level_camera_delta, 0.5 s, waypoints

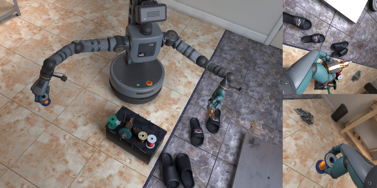R -431 1138 830, -10 99 13, -44 8 -90, 28, tips 15 25 123, 24 70 125, 7 65 125, -10 43 55, -22 42 50. L 561 1173 865, -74 26 -63, -33 -95 -1, 34, tips 15 -22 124, 23 -73 125, 6 -70 125, -10 -43 56, -22 -42 51. Camera 1595, 9 78 62, 99 -11 0

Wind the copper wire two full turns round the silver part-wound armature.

R509499498499504504485t501524493i498485496m499487494r500500500l500500500 L511524479506503460485t504465488i498519495m500517493r500501500l501501501
